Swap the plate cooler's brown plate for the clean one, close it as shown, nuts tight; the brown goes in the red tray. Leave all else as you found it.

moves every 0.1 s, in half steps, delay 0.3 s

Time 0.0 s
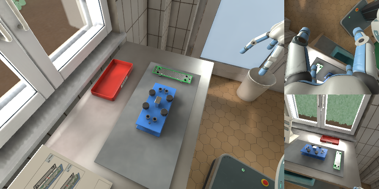C554 R627611374500600500445500417160t500407658i593500658m500593658r407500658e670561318

hold
B504500501
B513500504
B525500508
B537500511
B547501514
B554501517
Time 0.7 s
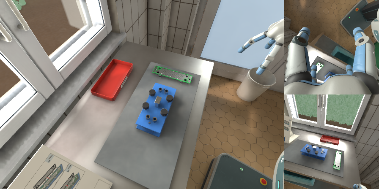C554 R624611376500600500445500416160t500407658i593500658m500593658r407500658e668561320

B559501517
B561501517
B560501517
B557501516
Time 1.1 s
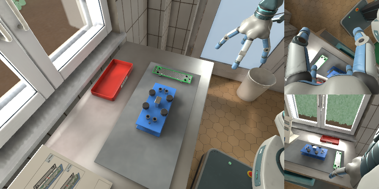C554 R596611386500600500450500414160t500407658i593500658m500593658r407500658e642561333

B550501514
B541501512
B530500508
B518500503
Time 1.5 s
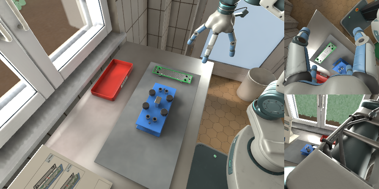C554 R571611395500600500454500411160t500407658i593500658m500593658r407500658e622561342

hold
hold
hold
hold
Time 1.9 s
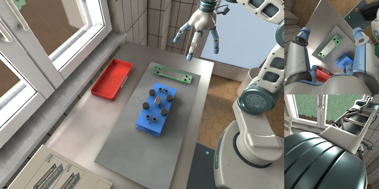C554 R558612399500600500456500410160t500407658i593500658m500593658r407500658e608561348

hold
hold
R497500494500512500500t500508500i492500500m500492500r508500500
R491502486500526500500t500512500i488500500m500488500r512500500
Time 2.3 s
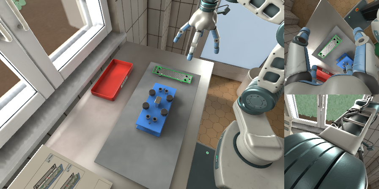C554 R559611398500600500456500410160t500407658i593500658m500593658r407500658e608561348

R485504475500546500500t500511500i489500500m500489500r511500500
R478504465500566500500t500511499i490500499m500490499r510500499
R474506455500588500500t500511500i489500500m500489500r511500500
R469508448500602500500t500511500i489500500m500489500r511500500
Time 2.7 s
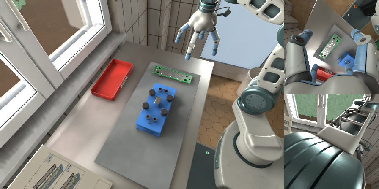C554 R557612395500600500439500421145t500418658i583500658m500583658r417500658e608561347

R468508444500608500500t500512500i489500500m500489500r511500500
R468508444500608500500t500511500i489500500m500489500r511500500
R468508444500608500500t500511500i489500500m500489500r511500500e493500482
R468506444499608499500t500512500i489500500m500489500r511500500e491500483
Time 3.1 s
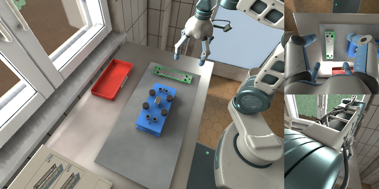C554 R551614385500600500402500481119t500432658i570500658m500570658r430500658e607560341

R469506446499608499500t500512500i489500500m500489500r511500500e487500482
R466506446500610500500t500512500i488500500m500488500r512500500e487502482
R466506446500610500500t500512500i488500500m500488500r512500500e487502482
R468504444500608500500t500512500i488500500m500488500r512500500e483502483
